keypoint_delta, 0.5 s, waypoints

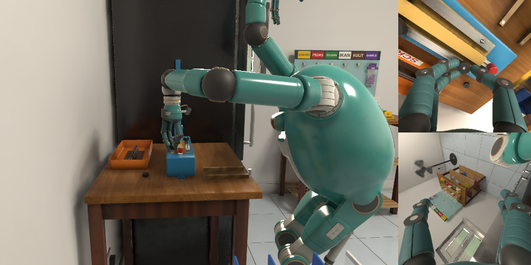R 389 -243 1413, 55 71 43, -73 66 -16, 126, tips 0 -75 146, 12 74 147, -12 74 147. L -96 282 1084, 0 100 -1, 60 -1 -80, 18, tips 0 19 145, 12 -17 146, -12 -15 146. Base. Camera 381, 0 21 98, 100 -1 0

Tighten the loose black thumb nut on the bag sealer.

R500500500t500500500 L499486499514500497486500503t500504500i500496500m500491500 B500500500
